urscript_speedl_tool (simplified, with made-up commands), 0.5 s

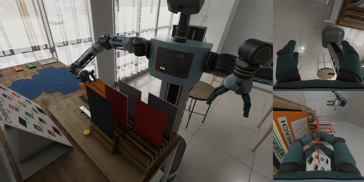R -259 456 789, 74 4 -67, 3 -100 -3, 0, tips 18 -5 130, 19 6 130, -19 5 130, -19 -5 130. L 382 342 446, 0 100 0, -85 0 53, 112, tips 19 66 131, 19 -66 131, -19 -66 131, -19 66 131. Base. Camera 576, 3 55 84, 100 -5 0

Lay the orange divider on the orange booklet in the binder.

right: speedl(in_tool([0.016, -0.013, -0.018, 0.03, 0.00, 0.00]), a=5)
right: rq_move(255)
right: set_thumb([0.000, 0.000, 0.000])
right: set_index([0.000, 0.000, 0.000])
right: set_middle([0.000, 0.000, 0.000])
right: set_ring([0.000, 0.000, 0.000])
left: speedl(in_tool([0.000, 0.000, 0.000, 0.00, 0.00, 0.00]), a=5)
left: rq_move(0)
left: set_thumb([0.000, 0.000, 0.000])
left: set_index([0.000, 0.000, 0.000])
left: set_middle([0.000, 0.000, 0.000])
left: set_ring([0.000, 0.000, 0.000])
set_base([0.000, 0.000, 0.000])
